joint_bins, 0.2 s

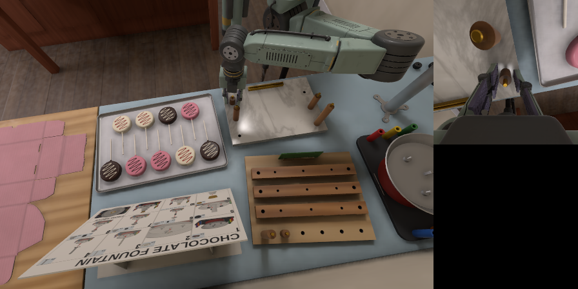R joints -27 107 77 143 -110 -84 -102, 412 -210 42, 1 0 -100, -26 -96 -1, 30. Torso joints 583. Base. Camera 864 -314 694, -40 3 -92, 15 99 -4

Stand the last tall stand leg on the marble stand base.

128 128 128 128 128 128 128 77 128 128 128 128
